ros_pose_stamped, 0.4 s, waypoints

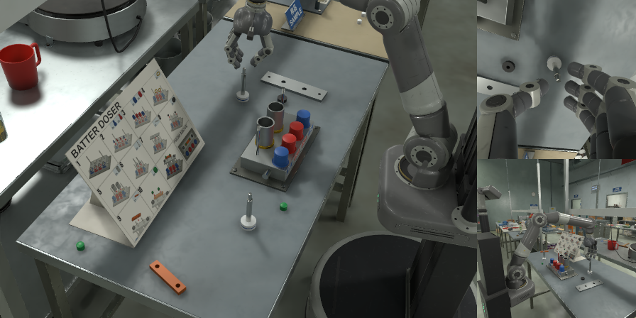R 608 -236 983, 10 1 -100, 99 4 10, 24, tips 0 -24 175, 30 24 178, 0 23 178, -30 24 178. Base. Camera 352 1274 2017, 13 -71 -69, -98 -20 3
pose: {position: {x: 0.6079, y: -0.2358, z: 0.9833}, orientation: {x: 0.690, y: 0.722, z: 0.037, w: 0.032}}
gripper: {position: 0.0237}
thumb: {thumb_x: 0.0000, thumb_y: -0.0238, thumb_z: 0.1748}
index: {index_x: 0.0303, index_y: 0.0242, index_z: 0.1778}
middle: {middle_x: 0.0000, middle_y: 0.0232, middle_z: 0.1778}
ring: {ring_x: -0.0303, ring_y: 0.0240, ring_z: 0.1778}
base: {forward: 0.0000, left: 0.0000, turn_left: 0.000}

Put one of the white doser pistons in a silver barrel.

pose: {position: {x: 0.6146, y: -0.2439, z: 0.9732}, orientation: {x: 0.690, y: 0.722, z: 0.038, w: 0.037}}
gripper: {position: 0.0282}
thumb: {thumb_x: 0.0000, thumb_y: -0.0268, thumb_z: 0.1765}
index: {index_x: 0.0303, index_y: 0.0245, index_z: 0.1783}
middle: {middle_x: 0.0000, middle_y: 0.0242, middle_z: 0.1785}
ring: {ring_x: -0.0303, ring_y: 0.0243, ring_z: 0.1783}
base: {forward: -0.0001, left: 0.0000, turn_left: 0.001}
